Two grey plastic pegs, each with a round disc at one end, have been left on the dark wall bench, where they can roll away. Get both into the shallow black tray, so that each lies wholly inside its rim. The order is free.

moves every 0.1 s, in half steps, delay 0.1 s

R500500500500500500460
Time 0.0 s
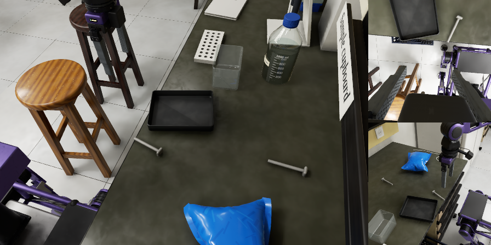C552 R456611384500600500469500405080e383539336

R503508492500502500500
R509522483500504500500
R515542470500508500500
R521558459500512500500
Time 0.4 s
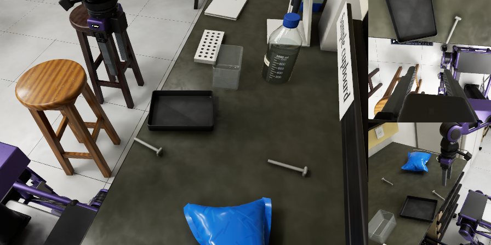C552 R457615381500600500467500406041e383539335

R527568450500514500500
R527574446500514500500
R527578448500514500500
R527576448500514500500
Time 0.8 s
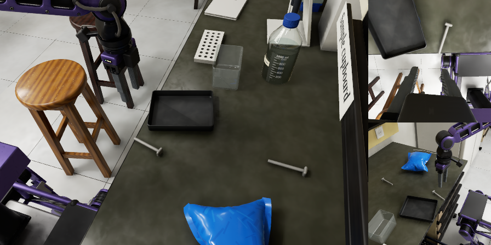C552 R463630370500600500457500410040e387540334

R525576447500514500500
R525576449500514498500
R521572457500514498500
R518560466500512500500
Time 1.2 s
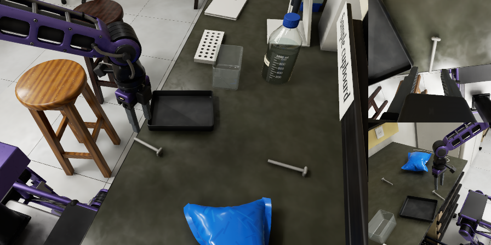C552 R468647359500600500448500415040e394544332

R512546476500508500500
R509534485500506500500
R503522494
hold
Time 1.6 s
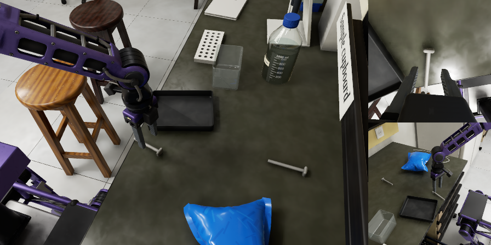C552 R471657354499600500443500418040e399547332

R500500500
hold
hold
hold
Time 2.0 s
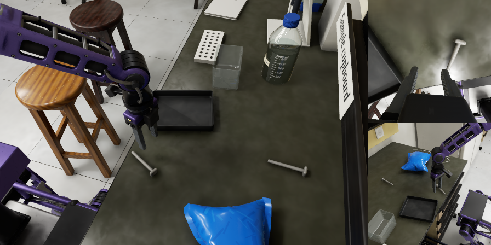C552 R471657354500600500443500418040e400547332

hold
R498500498
R497498483500506500500
R494496463500514498500
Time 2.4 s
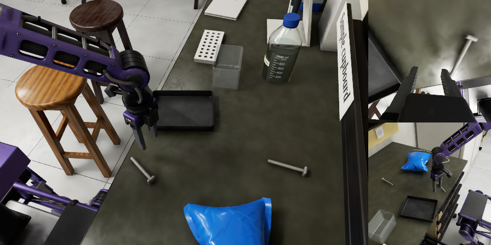C552 R471657354500600500442500418040e400547332

R489496441498520498500
R485502431498526500500
R488516439500526500500
R491530454500522500500
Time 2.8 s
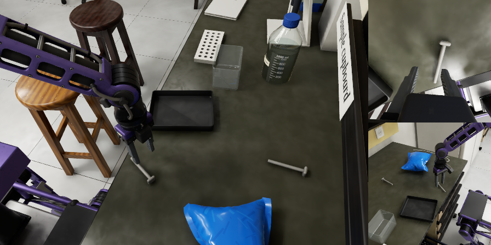C552 R468657341501600500429500429040e397545328

R494538475500512500500
R497540491
R500532500
R502522500
